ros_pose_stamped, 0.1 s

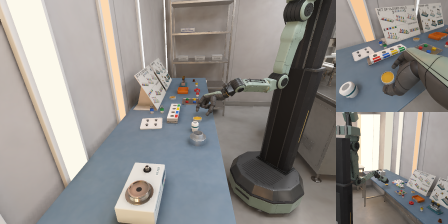R 637 -146 61, 64 8 -77, 12 -99 0, 43, tips 20 13 149, 19 99 150, 8 52 90, -13 48 80. Base. Camera 1320 648 532, -43 -80 -41, -87 49 -4
pose: {position: {x: 0.6366, y: -0.1463, z: 0.0615}, orientation: {x: -0.938, y: -0.055, z: -0.341, w: 0.021}}
gripper: {position: 0.0435}
thumb: {thumb_x: 0.0198, thumb_y: 0.0130, thumb_z: 0.1486}
index: {index_x: 0.0193, index_y: 0.0989, index_z: 0.1501}
middle: {middle_x: 0.0079, middle_y: 0.0523, middle_z: 0.0897}
ring: {ring_x: -0.0131, ring_y: 0.0483, ring_z: 0.0796}
base: {forward: 0.0000, left: 0.0000, turn_left: 0.000}

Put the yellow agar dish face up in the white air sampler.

pose: {position: {x: 0.6377, y: -0.1524, z: 0.0543}, orientation: {x: -0.940, y: -0.047, z: -0.337, w: 0.018}}
gripper: {position: 0.0430}
thumb: {thumb_x: 0.0195, thumb_y: 0.0125, thumb_z: 0.1488}
index: {index_x: 0.0192, index_y: 0.0982, index_z: 0.1502}
middle: {middle_x: 0.0079, middle_y: 0.0523, middle_z: 0.0898}
ring: {ring_x: -0.0130, ring_y: 0.0483, ring_z: 0.0797}
